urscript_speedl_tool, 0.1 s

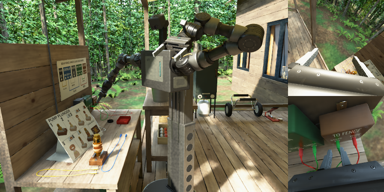R -494 520 2074, -54 84 2, 7 1 100, 25. L 91 33 896, -68 50 -54, -68 -15 71, 110. Base. Camera 1471, -1 23 97, 100 3 0

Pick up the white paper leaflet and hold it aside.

speedl(in_tool([0.019, -0.221, -0.062, 0.54, 0.08, -0.20]), a=5) # right
rq_move(103) # right
speedl(in_tool([0.000, 0.000, 0.000, 0.00, 0.00, 0.00]), a=5) # left
rq_move(0) # left
set_base([0.000, 0.000, 0.00])
